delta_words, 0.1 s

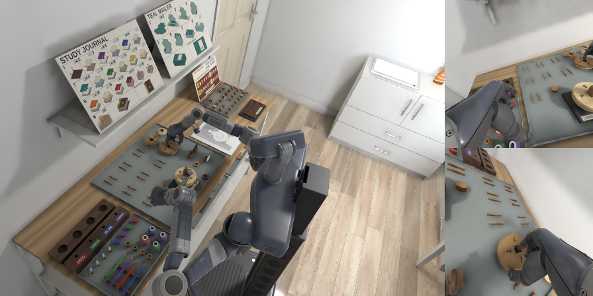R -80 1271 1259, -6 100 -2, -95 -6 -30, 30, tips 15 15 125, 15 78 126, 6 43 74, -10 41 66, -22 39 59. L -74 1124 785, 11 94 33, 95 0 -31, 66, tips 15 8 124, 15 -102 125, 6 -44 74, -10 -40 66, -21 -39 59. Base. Camera 1321, 11 70 70, 99 -15 0

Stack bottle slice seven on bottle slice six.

R up 6 tipaway 0 open 1t500499500i500500500m500500500r500500500l500500499 L right 0 tipaway 0 open 1t500500500i500500500m500500499r500500500l500500499 B500500500
